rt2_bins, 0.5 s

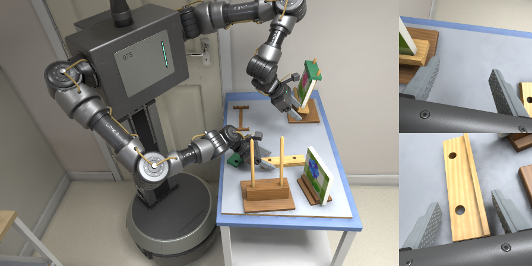R 516 199 37, 52 56 -65, 73 -69 0, 68. L 497 400 139, 47 45 -76, 59 -80 -10, 66. Camera 954 -467 894, -59 46 -66, 69 71 -11

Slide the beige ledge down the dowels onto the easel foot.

0 129 129 124 128 128 128 203 128 128 128 128 128 128 101
